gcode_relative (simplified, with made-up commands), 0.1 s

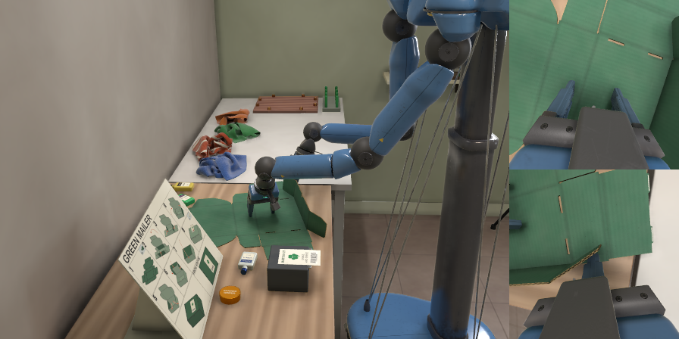R 449 -216 25, 39 14 -91, 11 -99 -10, 0. L 572 -45 20, 9 -43 -90, -98 -19 0, 70. Base. Camera 617 1572 871, -2 -92 -39, -100 4 -4

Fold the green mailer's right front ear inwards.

T1 G91 G1 X9.5 Y4.7 Z0.0 A2.5 B2.8 C0.9 S0.0
